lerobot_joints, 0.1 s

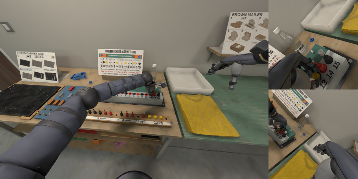R joints 1 113 13 108 108 -59 13, 480 -400 337, 0 0 -100, 98 17 0, 96, tips 15 -12 123, 21 106 124, 4 106 125, -13 107 122, -28 104 102. L joints 79 -2 -86 61 55 -59 42, 641 -131 93, 0 0 -100, -89 46 0, 16, tips 16 -29 124, 24 -60 126, 3 -60 125, -13 -55 122, -27 -57 110. Torso joints 660. Base. Camera 134 -1 580, 75 0 -66, -1 -100 0
{"right_j1.pos": 1.3, "right_j2.pos": 112.8, "right_j3.pos": 12.7, "right_j4.pos": 107.6, "right_j5.pos": 108.3, "right_j6.pos": -59.4, "right_j7.pos": 13.0, "right_grip.pos": 100, "right_thumb_x.pos": 15.0, "right_thumb_y.pos": -12.0, "right_thumb_z.pos": 123.1, "right_index_x.pos": 21.1, "right_index_y.pos": 105.7, "right_index_z.pos": 124.2, "right_middle_x.pos": 4.0, "right_middle_y.pos": 106.3, "right_middle_z.pos": 125.3, "right_ring_x.pos": -12.5, "right_ring_y.pos": 106.7, "right_ring_z.pos": 121.6, "right_little_x.pos": -28.2, "right_little_y.pos": 104.4, "right_little_z.pos": 102.2, "left_j1.pos": 79.4, "left_j2.pos": -1.7, "left_j3.pos": -86.2, "left_j4.pos": 60.6, "left_j5.pos": 55.2, "left_j6.pos": -58.9, "left_j7.pos": 41.6, "left_grip.pos": 17, "left_thumb_x.pos": 16.4, "left_thumb_y.pos": -28.7, "left_thumb_z.pos": 123.9, "left_index_x.pos": 23.5, "left_index_y.pos": -60.0, "left_index_z.pos": 125.6, "left_middle_x.pos": 3.2, "left_middle_y.pos": -59.8, "left_middle_z.pos": 124.9, "left_ring_x.pos": -12.7, "left_ring_y.pos": -54.6, "left_ring_z.pos": 122.0, "left_little_x.pos": -27.4, "left_little_y.pos": -57.2, "left_little_z.pos": 109.6, "t1.pos": 660.5, "forward.pos": 0.0, "left.pos": 0.0, "turn_left.pos": 0.0}

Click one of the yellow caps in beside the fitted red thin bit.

{"right_j1.pos": 1.2, "right_j2.pos": 112.8, "right_j3.pos": 12.8, "right_j4.pos": 107.6, "right_j5.pos": 108.3, "right_j6.pos": -59.4, "right_j7.pos": 13.0, "right_grip.pos": 100, "right_thumb_x.pos": 14.9, "right_thumb_y.pos": -12.0, "right_thumb_z.pos": 123.1, "right_index_x.pos": 21.1, "right_index_y.pos": 105.6, "right_index_z.pos": 124.3, "right_middle_x.pos": 3.9, "right_middle_y.pos": 106.3, "right_middle_z.pos": 125.3, "right_ring_x.pos": -12.6, "right_ring_y.pos": 106.7, "right_ring_z.pos": 121.6, "right_little_x.pos": -28.2, "right_little_y.pos": 104.3, "right_little_z.pos": 102.2, "left_j1.pos": 79.3, "left_j2.pos": -1.8, "left_j3.pos": -86.2, "left_j4.pos": 60.5, "left_j5.pos": 55.2, "left_j6.pos": -58.9, "left_j7.pos": 41.5, "left_grip.pos": 24, "left_thumb_x.pos": 15.9, "left_thumb_y.pos": -24.7, "left_thumb_z.pos": 123.9, "left_index_x.pos": 23.6, "left_index_y.pos": -66.1, "left_index_z.pos": 125.6, "left_middle_x.pos": 3.2, "left_middle_y.pos": -65.3, "left_middle_z.pos": 124.8, "left_ring_x.pos": -12.7, "left_ring_y.pos": -64.1, "left_ring_z.pos": 122.0, "left_little_x.pos": -27.4, "left_little_y.pos": -64.2, "left_little_z.pos": 109.6, "t1.pos": 660.4, "forward.pos": 0.0, "left.pos": 0.0, "turn_left.pos": 0.0}
